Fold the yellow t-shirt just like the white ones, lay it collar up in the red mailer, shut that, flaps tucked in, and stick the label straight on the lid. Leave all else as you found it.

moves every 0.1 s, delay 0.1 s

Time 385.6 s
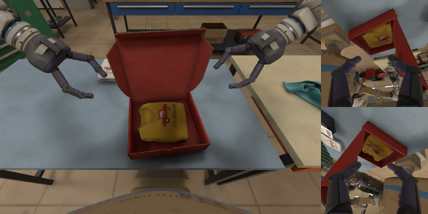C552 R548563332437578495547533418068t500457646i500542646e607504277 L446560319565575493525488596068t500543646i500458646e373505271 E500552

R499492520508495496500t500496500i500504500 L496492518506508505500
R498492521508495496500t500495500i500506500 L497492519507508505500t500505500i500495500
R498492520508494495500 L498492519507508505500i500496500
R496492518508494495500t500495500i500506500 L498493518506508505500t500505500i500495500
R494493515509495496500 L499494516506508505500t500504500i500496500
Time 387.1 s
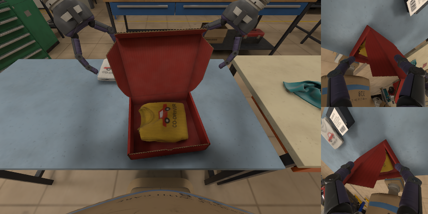C552 R535555348458591503578538450101t500441647i500559647e577493285 L454554339543590495566472569096t500557646i500444647e406490282 E500552

R486498496502497497500 L517498499503504502500
R492499496501498498500 L510499499
hold
hold
R500498499 L500499498
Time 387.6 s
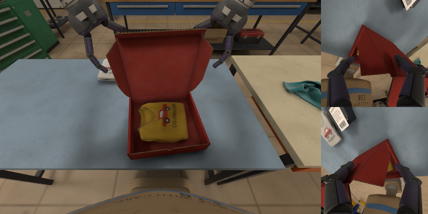C552 R530555348462593503582535454101t500441647i500559647e574492285 L460554339540591497570472565096t500557646i500444647e410490283 E500552

hold
hold
R500499496500499501500i500499500 L500499496501501500500
R500499494501498501500t500501500i500499500 L501499494502502500500t500498500i500501500
R501499492501497501500t500505500i500494501 L502499492502502499500i500502500
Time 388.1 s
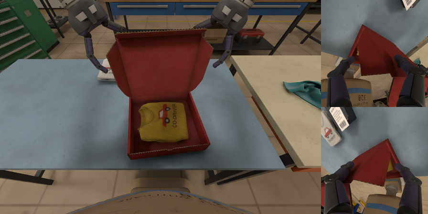C552 R530555347461592503582536456101t500441646i500558647e575492284 L460554338540591497571471564096t500556646i500444647e409489282 E500552

R501499489501496502500i500496500 L502500490502503499500i500501500
R500499488501496502500t500502500i500496500 L502500488503504500500t500495501i500506501
R500500487500495502500t500504500i500492500 L502500487503505500500t500496500i500505500
R501500486500495502500t500508501i500487501 L502501486503505500500
R501500486500495502500t500508500i500489500 L503502486503504499500t500501500i500502500
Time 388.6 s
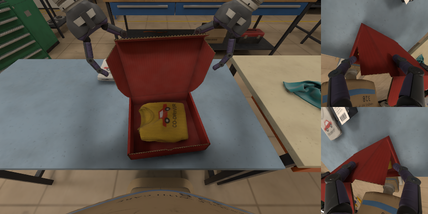C552 R530555342459591501584539462088t500446646i500551647e581491282 L461554334541591499575467558086t500552646i500449647e403488279 E500552

R501501486499494502500t500508500i500489500 L503502485503504499500t500495500i500509500
R501502486498494502500t500508499i500492499 L502502485502505499500t500493500i500512500
R501502486498495501500t500510499i500490499 L502503486502505499500t500488500i500516499
R501502487498495501500t500499500i500506500 L503503487502505499500t500491500i500511499
R500502487498495501500t500496500i500508500 L502502488502504500500t500501500i500494500
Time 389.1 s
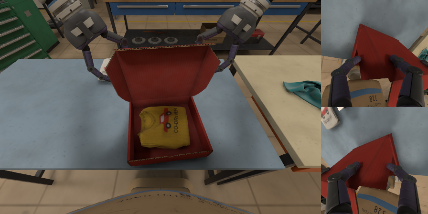C552 R530557335456590495586541470059t500460646i500536647e586491280 L463556326542591500579463550064t500543646i500463646e398489277 E500552

R500503488498496500500t500496500i500508500 L502503489501504500500t500503500i500491501
R501502490499496500500 L502503489501504500500
R501502491499496500500i500498500 L502502491501503500500i500498500
R500501492498497500500t500501500i500499500 L502501493501502500500t500499500
R500500494 L501501494500502500500
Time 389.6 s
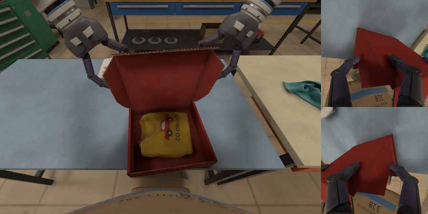C552 R531559329456589488588540476070t500456646i500543647e587491280 L464558321542591500582462543071t500545646i500457647e396489276 E500552

R500500496
hold
L500499498
hold
Rt500499500i500502500 Lt500501500i500498500
R499498499499501499500 L501498500499499501500
